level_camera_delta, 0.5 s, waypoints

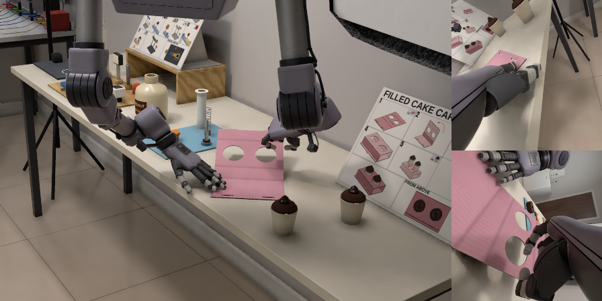R 177 684 1724, 3 78 62, -97 -12 20, 11, tips 15 27 109, 22 63 111, 5 44 67, -12 41 60, -27 39 54. L -90 782 1619, 5 100 -1, -92 5 40, 51, tips 69 -87 86, 31 -148 91, 5 -159 94, -20 -148 93, -45 -123 84. Base. Camera 759, 1 38 93, 100 -3 0

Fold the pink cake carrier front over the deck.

R514471532441519527511t500494500i501509499m500500507r500499507l500499505 L496508500501500507485t500500500i500501501m500524524r500504504l499499497 B500500500
